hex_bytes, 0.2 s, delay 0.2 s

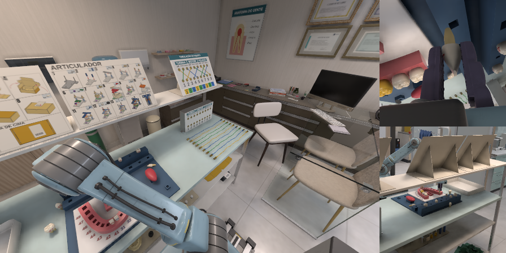R -474 585 386, 6 92 39, -57 -29 77, 17. Base. Camera 697, 0 56 83, 100 0 0

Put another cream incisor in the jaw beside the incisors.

7C95B37928CF7E48CDFFF800800800
